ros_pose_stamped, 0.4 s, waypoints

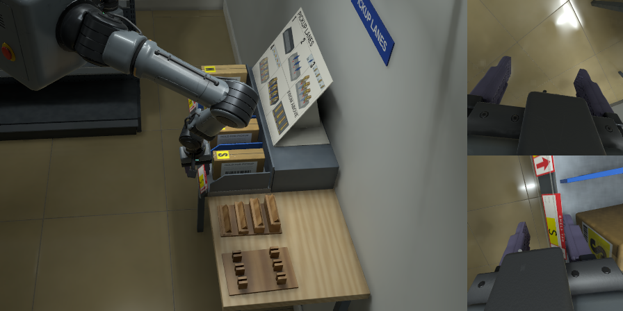R 305 -324 40, 22 7 -97, 72 -68 11, 50. L 537 315 154, 0 0 -100, 0 -100 0, 94. Base. Camera -671 -1137 1397, 58 40 -71, 62 -78 7
right_pose: {position: {x: 0.3051, y: -0.3238, z: 0.0401}, orientation: {x: 0.910, y: 0.398, z: 0.117, w: 0.011}}
right_gripper: {position: 0.0503}
left_pose: {position: {x: 0.5370, y: 0.3152, z: 0.1538}, orientation: {x: -1.000, y: 0.000, z: 0.000, w: 0.000}}
left_gripper: {position: 0.0940}
base: {forward: 0.0000, left: 0.0000, turn_left: 0.000}

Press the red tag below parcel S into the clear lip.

right_pose: {position: {x: 0.3023, y: -0.3220, z: 0.0366}, orientation: {x: 0.912, y: 0.396, z: 0.106, w: -0.016}}
left_pose: {position: {x: 0.5368, y: 0.3149, z: 0.1537}, orientation: {x: -1.000, y: 0.000, z: 0.000, w: 0.000}}
base: {forward: -0.0001, left: -0.0001, turn_left: 0.000}
